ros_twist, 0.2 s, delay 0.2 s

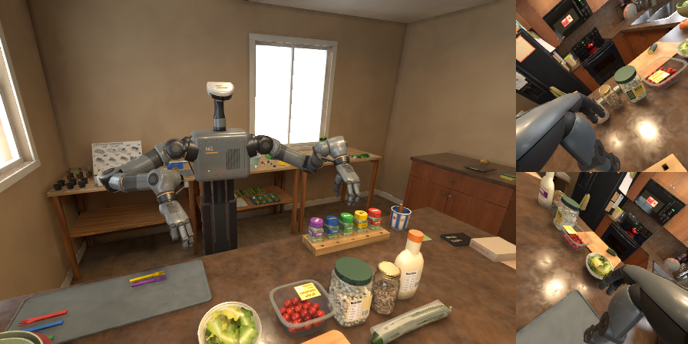R 520 -217 203, 1 1 -100, 94 35 1, 70, tips 17 3 124, 27 90 125, 6 90 125, -13 40 67. L 531 420 285, 0 -1 -100, -100 -7 0, 70, tips 17 -3 124, 27 -90 125, 6 -89 125, -13 -40 66. Base. Camera 1308 -195 701, -90 29 -32, 30 95 1

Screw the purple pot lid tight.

right_twist: {linear: {x: 0.000, y: 0.005, z: -0.003}, angular: {x: 0.00, y: 0.00, z: 0.00}}
right_gripper: {position: 0.070}
right_thumb: {thumb_x: 0.000, thumb_y: 0.000, thumb_z: 0.000}
right_index: {index_x: 0.000, index_y: 0.000, index_z: 0.000}
right_middle: {middle_x: 0.000, middle_y: 0.000, middle_z: 0.000}
right_ring: {ring_x: 0.000, ring_y: 0.000, ring_z: 0.000}
left_twist: {linear: {x: -0.150, y: -0.059, z: -0.165}, angular: {x: 0.02, y: 0.00, z: 1.44}}
left_gripper: {position: 0.071}
left_thumb: {thumb_x: 0.000, thumb_y: 0.000, thumb_z: 0.000}
left_index: {index_x: 0.000, index_y: 0.000, index_z: 0.000}
left_middle: {middle_x: 0.000, middle_y: 0.000, middle_z: 0.000}
left_ring: {ring_x: 0.000, ring_y: 0.000, ring_z: 0.000}
cmd_vel: {linear: {x: 0.000, y: 0.000}, angular: {z: 0.00}}
